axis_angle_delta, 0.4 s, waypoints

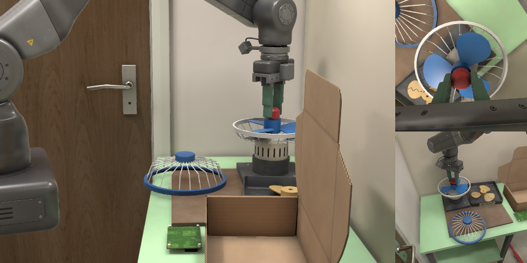R 686 101 175, 0 0 -100, 85 52 0, 32. Camera 104 -1015 416, 33 92 -23, 94 -33 0

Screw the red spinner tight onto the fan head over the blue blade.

position: 0.0 0.0 -0.2; rotation: 0.00 0.00 -1.00 51.9; gripper: 0.0
